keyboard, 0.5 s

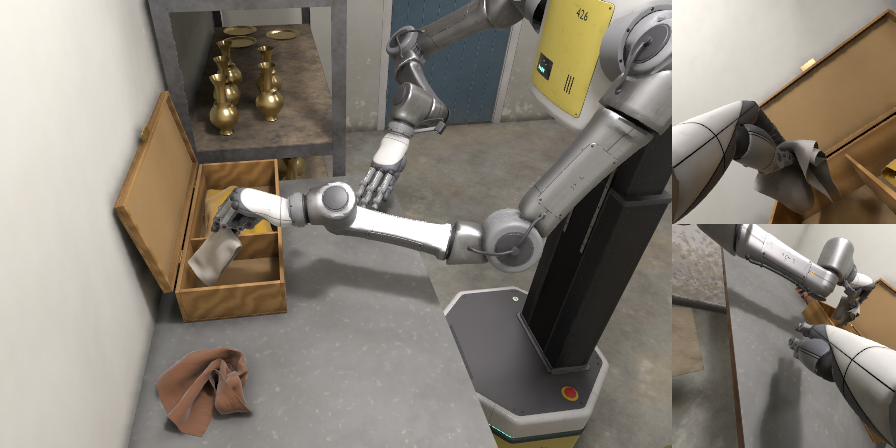R 129 674 983, -2 100 -4, -54 -4 -84, 39, tips 30 105 101, 29 155 105, 5 166 110, -19 156 105. L -226 580 731, -74 68 -4, 67 74 4, 0, tips 18 -45 135, 18 -61 136, 7 -49 68, -11 -47 60. Base. Camera 742, 0 61 79, 100 0 0

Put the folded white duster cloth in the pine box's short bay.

R> x1 L> a2 f51 w1 l2
